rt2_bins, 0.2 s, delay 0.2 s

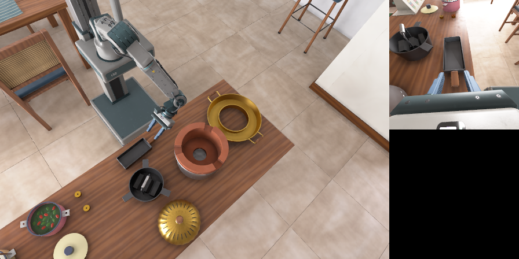R 600 -113 76, 4 -75 -66, -100 -6 1, 48. Base. Camera 1070 -340 1143, -30 34 -89, 65 76 7

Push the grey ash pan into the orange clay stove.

0 129 123 112 128 128 128 144 128 128 128
